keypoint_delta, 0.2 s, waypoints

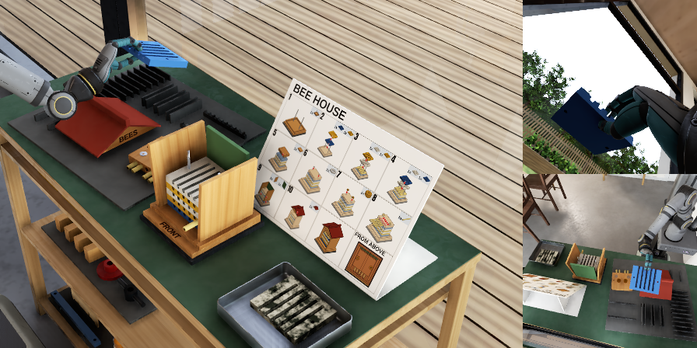R -285 868 1604, 73 27 63, 21 -96 17, 11, tips 13 30 103, 17 53 105, 3 54 104. Base. Camera 1131, 0 60 80, 100 -1 0

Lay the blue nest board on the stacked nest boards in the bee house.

R500502495504484504499504499t501518493i500486495m500494498 B500500500
